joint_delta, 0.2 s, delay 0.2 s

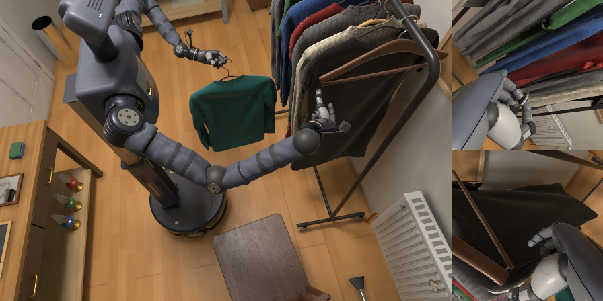R joints 53 30 -13 72 78 -76 98, 705 -215 1347, 26 97 4, 54 -11 -83, 51, tips 16 2 125, 15 92 126, 6 43 74, -10 40 66, -22 39 59. L joints 13 81 -70 126 106 37 58, 414 230 1144, 50 -87 -3, -80 -47 38, 0, tips 18 -40 104, 20 -50 106, 6 -45 64, -10 -43 57, -22 -41 52. Torso joints 933. Camera 388 -767 2151, -3 48 -88, 98 -15 -12

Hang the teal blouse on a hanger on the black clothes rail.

R353572559663522515469499t500500500i500499500m500500500r500500500l500500499 L503417509561671636354500t500503501i501498501m500501499r499500499l501500499
